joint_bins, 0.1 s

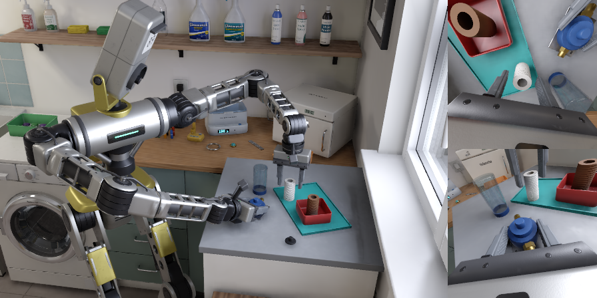R joints 82 -14 -116 68 4 18 -100, 342 310 22, -20 90 -39, 98 22 0, 58. L joints -13 98 8 108 95 -82 143, 355 441 66, 0 0 -100, -83 -56 0, 57. Torso joints 349. Base. Camera 1247 -472 851, -72 52 -46, 59 81 0

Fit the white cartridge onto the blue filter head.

128 128 128 128 128 128 128 104 127 129 129 128 129 129 128 52 128 128 128 128
